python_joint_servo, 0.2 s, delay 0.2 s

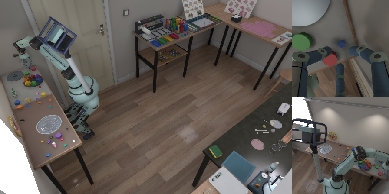R joints 62 26 85 8 56 75, 260 -509 80, 2 -15 -99, -77 -64 8, 40, tips 0 -28 146, 24 14 147, -24 14 147. Torso joints 152. Base. Camera 294 1712 1411, -42 -56 -71, -80 59 1
arm.servo_j([1.082, 0.448, 1.482, 0.147, 0.979, 1.309])
arm.gripper.move(0.040)
arm.move_thumb(0.000, -0.028, 0.146)
arm.move_index(0.024, 0.014, 0.147)
arm.move_middle(-0.024, 0.014, 0.147)
torso.move(0.152)
base.move(0.000, 0.000, 0.000)

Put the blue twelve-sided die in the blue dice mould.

arm.servo_j([1.082, 0.513, 1.479, 0.152, 0.909, 1.313])
arm.move_index(0.025, 0.014, 0.147)
